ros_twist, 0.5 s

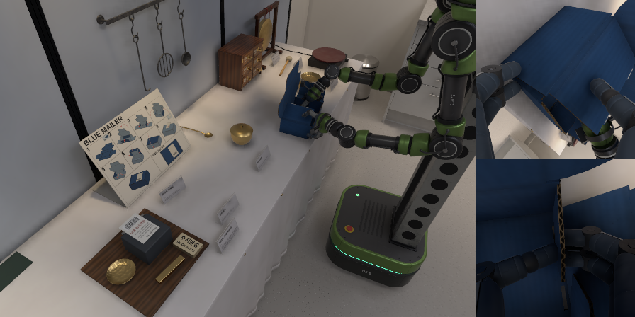R 568 -124 28, 49 -11 -86, -6 -99 9, 0, tips 0 -4 125, 12 10 131, -12 9 130. L 478 88 78, 66 -45 -60, 55 -26 80, 75, tips 0 47 145, 12 -44 147, -12 -46 146. Base. Camera 264 1371 1006, 30 -68 -67, -91 -41 1

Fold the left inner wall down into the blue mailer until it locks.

right_twist: {linear: {x: 0.000, y: 0.000, z: 0.000}, angular: {x: 0.00, y: 0.00, z: 0.00}}
right_gripper: {position: 0.000}
right_thumb: {thumb_x: 0.000, thumb_y: 0.000, thumb_z: 0.000}
right_index: {index_x: 0.000, index_y: 0.000, index_z: 0.000}
right_middle: {middle_x: 0.000, middle_y: 0.000, middle_z: 0.000}
left_twist: {linear: {x: 0.001, y: -0.005, z: 0.000}, angular: {x: 0.05, y: -0.03, z: -0.03}}
left_gripper: {position: 0.072}
left_thumb: {thumb_x: 0.000, thumb_y: -0.002, thumb_z: 0.002}
left_index: {index_x: 0.000, index_y: 0.000, index_z: 0.000}
left_middle: {middle_x: 0.000, middle_y: 0.003, middle_z: 0.000}
cmd_vel: {linear: {x: 0.000, y: 0.000}, angular: {z: 0.000}}
